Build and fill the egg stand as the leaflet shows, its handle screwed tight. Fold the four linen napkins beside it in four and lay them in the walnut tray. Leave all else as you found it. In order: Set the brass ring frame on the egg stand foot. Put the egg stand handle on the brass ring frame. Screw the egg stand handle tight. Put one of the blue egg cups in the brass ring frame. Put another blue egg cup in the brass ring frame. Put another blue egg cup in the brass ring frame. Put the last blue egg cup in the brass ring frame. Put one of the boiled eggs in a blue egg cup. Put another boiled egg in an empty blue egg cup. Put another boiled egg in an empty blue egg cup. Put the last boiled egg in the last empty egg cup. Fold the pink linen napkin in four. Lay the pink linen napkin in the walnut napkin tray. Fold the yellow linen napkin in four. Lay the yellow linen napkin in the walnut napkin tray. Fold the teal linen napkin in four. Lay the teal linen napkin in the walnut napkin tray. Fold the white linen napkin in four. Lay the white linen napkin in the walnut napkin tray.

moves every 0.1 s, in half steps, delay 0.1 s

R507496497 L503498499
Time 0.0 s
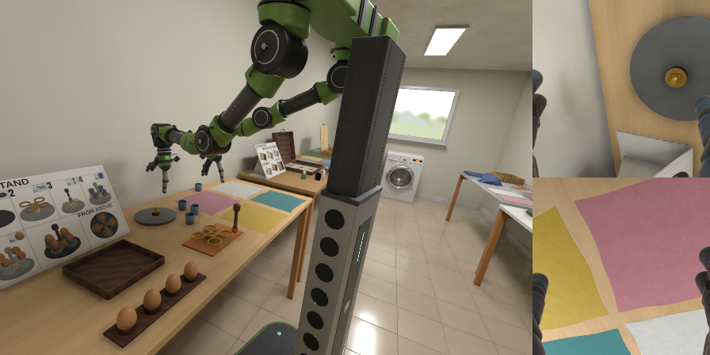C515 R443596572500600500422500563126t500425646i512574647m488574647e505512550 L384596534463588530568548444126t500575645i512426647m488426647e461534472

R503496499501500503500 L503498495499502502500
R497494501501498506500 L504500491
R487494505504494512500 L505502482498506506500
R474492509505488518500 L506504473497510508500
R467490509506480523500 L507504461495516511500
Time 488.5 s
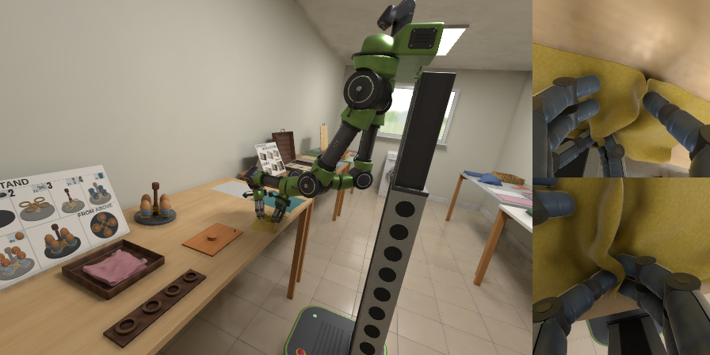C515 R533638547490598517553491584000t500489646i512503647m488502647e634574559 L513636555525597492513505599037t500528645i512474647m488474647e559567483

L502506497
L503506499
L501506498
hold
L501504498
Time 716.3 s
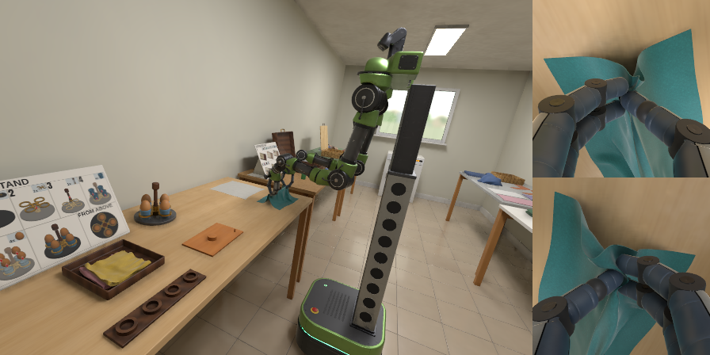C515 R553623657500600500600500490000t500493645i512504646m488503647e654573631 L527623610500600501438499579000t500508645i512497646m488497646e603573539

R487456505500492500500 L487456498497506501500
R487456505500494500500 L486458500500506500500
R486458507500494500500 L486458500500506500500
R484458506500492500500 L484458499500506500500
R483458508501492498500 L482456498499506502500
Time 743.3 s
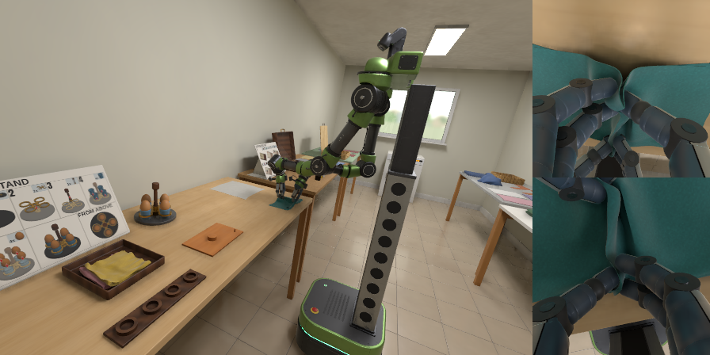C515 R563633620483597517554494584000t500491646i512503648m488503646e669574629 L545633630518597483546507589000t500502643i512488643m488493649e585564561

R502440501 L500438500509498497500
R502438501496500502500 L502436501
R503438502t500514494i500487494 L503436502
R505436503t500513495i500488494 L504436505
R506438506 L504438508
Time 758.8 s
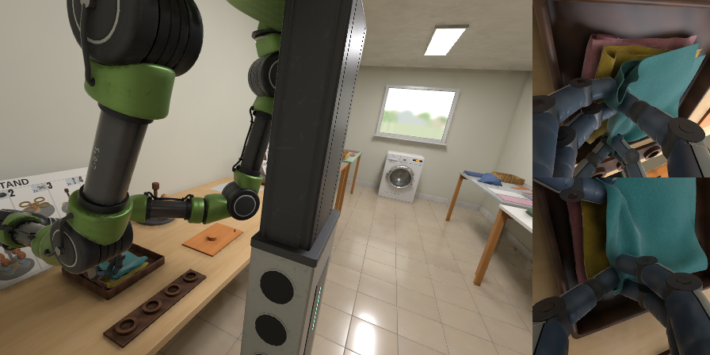C515 R401630409495588547543459581000t500491645i512504647m488504645e491572431 L382630418539588527534459584000t500502643i512487644m488492649e430568352

R501490496t500488502i500514501m500514502 L498492489t500517502m500490498
R501488496t500495501i500506501m500506501 L496490485t500507501i500498501m500496499
R502488494i500501500m500501500 L495488482t500501500
R502486497 L492484483
R504482498t500501500 L492482483
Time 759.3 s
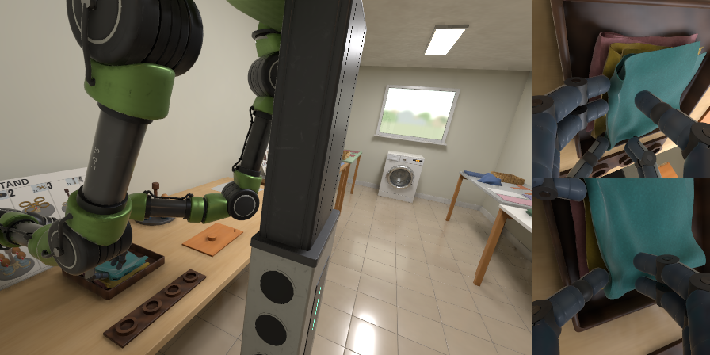C515 R401628408495588547543459581021t500480646i512519647m488519647e491572431 L381628416539588527534458584021t500520646i512482647m488482647e430568351

R506476499 L491478484
R508472498t500499500i500501500m500501500 L490472486i500499500
R511472498497500501500t500499500 L491472492499500502500
R514474500493502500500t500497500i500503500m500502500 L493472496497502505500t500502500i500498500m500498500
R519464503484506502500t500498500i500502500m500502500 L493466500495502511500
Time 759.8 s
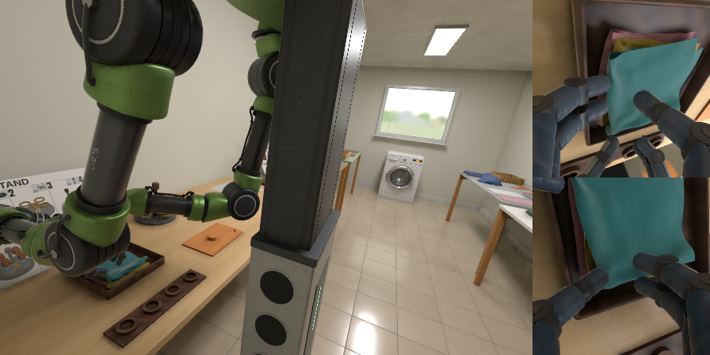C515 R402623407495588547543460581021t500480646i512519647m488519647e492572431 L378624412539588527534459584021t500519645i512481647m488482647e430568350

R521452512476510503500t500497500i500503500m500503500 L489458502493500514500t500503500i500498500m500497500
R518444524475516505500 L487454501490494515500
R511444537476522508500m500502500 L490454501487484515500t500502500i500498500m500498500
R505450549481524507500 L491458499486476514500
R501456559484524506500t500499500i500501500m500501500 L491460499486470514500t500501500i500498500m500499500
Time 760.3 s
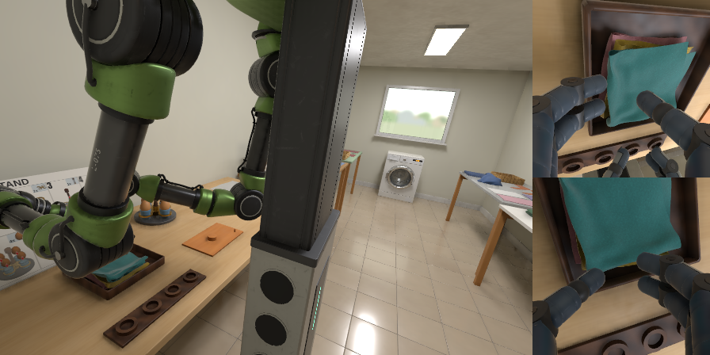C515 R405614410495594534551473582028t500477646i512522647m488522647e497573435 L376616412530593523536467587027t500523645i512479647m488479647e432569350

R498462564487520505500 L489462498485468512500t500501500m500499500
R496464567488518507500t500499500i500502500m500501500 L489462498485466512500t500501500m500498500
R494464566488518507500t500499500 L491462499485466512500t500501500m500499500
R493464568488518507500t500499500m500502500 L491460499487466513500t500502500i500499500m500498500
R492464565489518505500t500499500 L491458499487466513500m500499500
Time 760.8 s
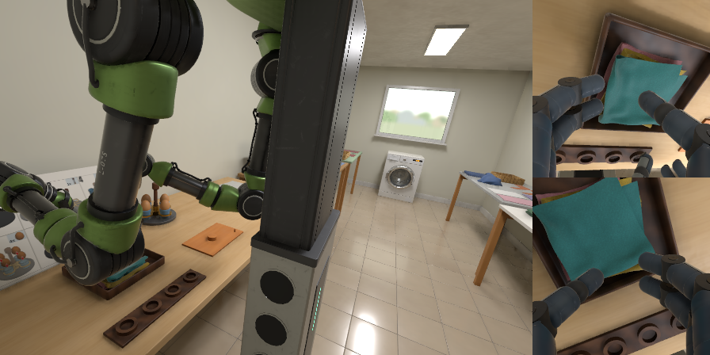C515 R405606423495597524564485576030t500476646i512524647m488523647e501574437 L373608412517597518517480596030t500524645i512477647m488477647e438571349

R491462564489520505500t500498500i500502500m500502500 L492458497485466512500t500502500i500498500m500498500
R489460560489526505500 L494458498486466510500
R486460556489532502500t500497500i500503500m500503500 L494458498487464508500t500502500i500497500m500497500
R485460555490538501500 L494456498489464505500t500502500m500498500
R483458554490540501500t500497500i500503500m500503500 L494456498492462502500t500503500i500497500m500497500
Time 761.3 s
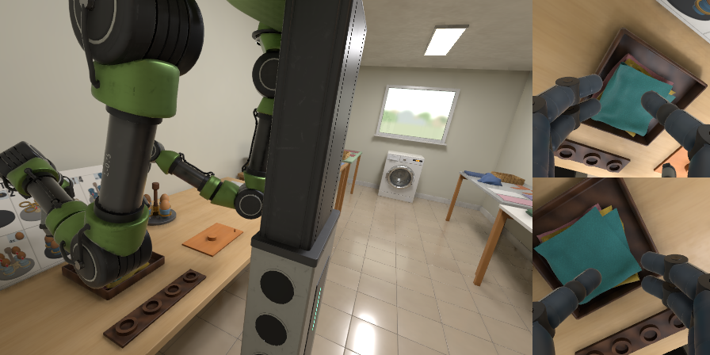C515 R403598436495599516576494565035t500473646i512526647m488526647e499574438 L370599411505599510493490599035t500526646i512475647m488475647e441571348

R481456553490542501500 L494454498494462501500
R480456551490542501500t500497500i500503500m500503500 L496454499494462501500t500503500i500497500m500497500
R477454552492542502500 L496452499494462501500
R477454552492540502500t500497500i500503500m500503500 L497452498493462500500t500503500i500497500m500497500
R474454553490540501500 L497450498493462500500
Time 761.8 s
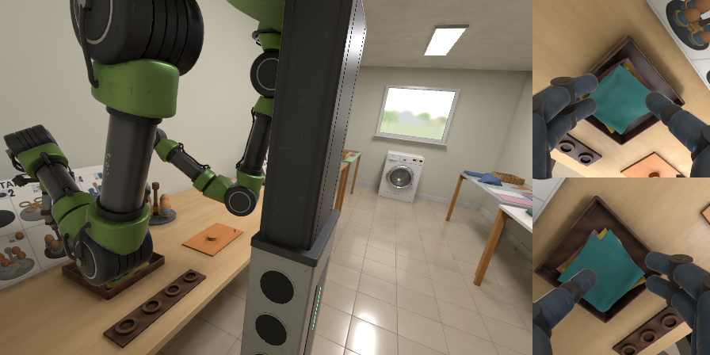C515 R398589448498600509592498539043t500469646i512529647m488529647e492573440 L369590411502600506466495594042t500530646i512471647m488471647e441571350

R473454551490540501500t500498500i500503500m500502500 L497450498493462500500t500503500i500497500m500497500
R472456549491540499500t500498500 L497452498494464501500
R475458544493536500500m500502500 L497456501494466501500
R481464535493528500500 L498466499494474501500
R487474523494520501500 L501474498496482499500
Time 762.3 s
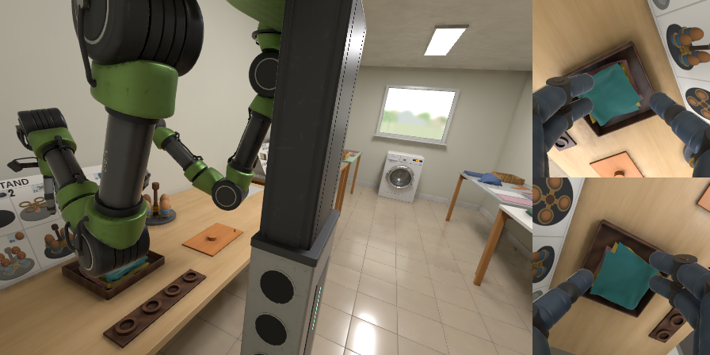C515 R393580458500600502599500511048t500467646i512532647m488532647e482570444 L367580411501600502442499581048t500533646i512468647m488468647e438570353

R494486513 L503484499497490501500
hold
hold
hold
hold
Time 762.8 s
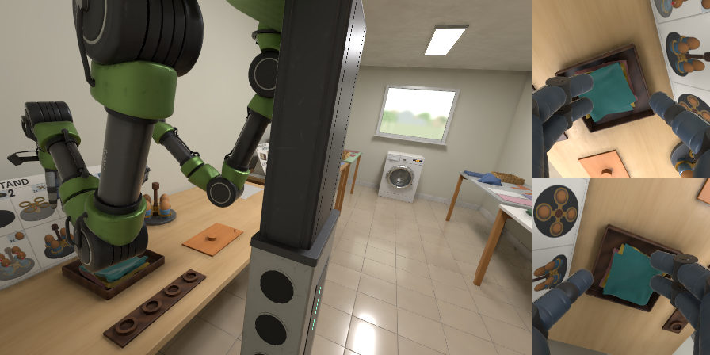C515 R391577462500600500600500502049t500466646i512533647m488533647e478569445 L367577411500600500435500576049t500534646i512468647m488468647e437569355

B500498500
B499494500
R503498499 B498488500
L503498502 B497483500
B496479500
B495474499
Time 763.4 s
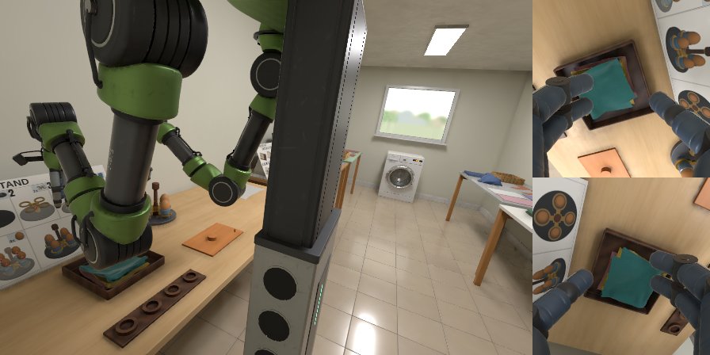C515 R393577464500600500600500503049t500466646i512533647m488533647e480569449 L369577414501600500435500576049t500534646i512468647m488468647e439569359

B494469499
B493465500
B492461500
B492457499
B491453499
